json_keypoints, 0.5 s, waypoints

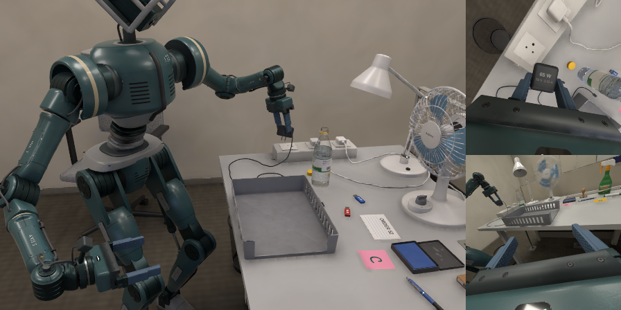R 443 -341 853, 39 92 -7, 92 -39 0, 110. L 322 452 900, 21 9 -97, 92 -34 17, 45. Camera 1067 -798 1443, -57 71 -41, 78 62 -1
{"right": {"points": [395.3, -450.6, 861.0, 382.8, -315.0, 852.9, 502.3, -366.3, 852.3]}, "left": {"points": [296.4, 441.4, 1017.0, 352.0, 440.8, 905.7, 291.5, 463.1, 894.6]}}

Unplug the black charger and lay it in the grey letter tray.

{"right": {"points": [395.2, -450.9, 861.2, 382.7, -315.2, 853.1, 502.1, -366.6, 852.5]}, "left": {"points": [329.8, 321.7, 1028.3, 379.7, 295.1, 918.9, 325.5, 286.4, 910.4]}}
